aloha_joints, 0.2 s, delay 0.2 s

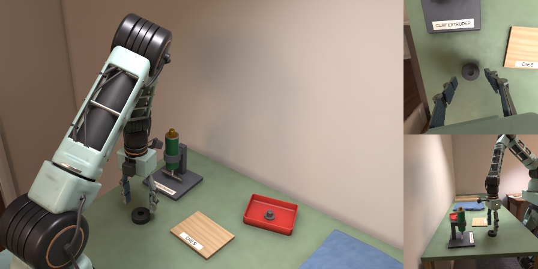R joints -4 44 30 113 -39 34 -133, 426 213 867, 0 -1 -100, 24 -97 1, 78. Torso joints 407. Base. Camera -191 -488 1668, 68 52 -52, 63 -78 3
[-0.071, 0.761, 0.528, 1.965, -0.679, 0.600, -2.327, 0.57, 0.407, 0.000, 0.000, 0.000]

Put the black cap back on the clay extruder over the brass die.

[-0.084, 0.788, 0.510, 1.952, -0.695, 0.586, -2.317, 0.54, 0.406, 0.000, 0.000, 0.000]
